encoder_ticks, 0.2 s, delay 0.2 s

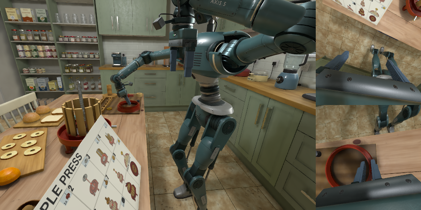R joints 78 44 -109 68 -76 84 25, 441 -335 84, -42 3 -91, 8 100 0, 17. L joints 126 73 -97 122 114 -107 52, 328 306 420, 0 0 -100, 0 -100 0, 110. Torso joints 464. Base. Camera 545 782 490, -27 -90 -35, -96 28 2
2938,2553,809,2821,1181,3003,2337,17,3480,2880,945,3438,3345,828,2641,110,464,0,0,2048

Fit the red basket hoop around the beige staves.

2931,2550,807,2815,1176,2995,2328,16,3480,2880,945,3438,3345,828,2641,110,464,0,0,2048
